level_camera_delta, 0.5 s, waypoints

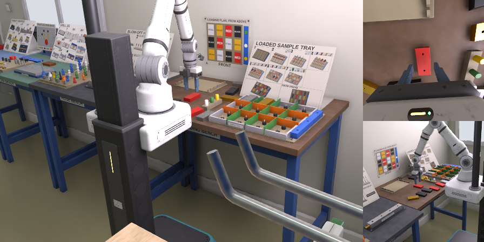R 16 617 1844, 1 100 0, 79 0 -61, 54. Base. Camera 673, -2 40 92, 100 6 0

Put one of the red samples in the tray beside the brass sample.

R500541500499501501500 B500500500
